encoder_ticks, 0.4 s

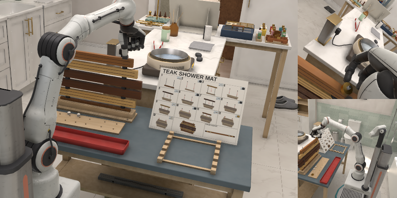R joints 13 13 70 -11 71 -35, 702 -93 313, 0 -1 -100, 100 2 0, 15, tips 14 41 155, 35 90 156, 9 64 98, -14 59 88, -31 58 79. Torso joints 284. Base. Camera -881 -625 856, 88 23 -41, 28 -96 7
2191,2197,2850,1923,2859,1645,15,14,41,155,35,90,156,9,64,98,-14,59,88,-31,58,79,284,0,0,2048

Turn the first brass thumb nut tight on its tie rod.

2191,2197,2850,1923,2859,1645,0,14,56,153,36,75,153,9,64,97,-14,59,87,-30,58,79,284,0,0,2048
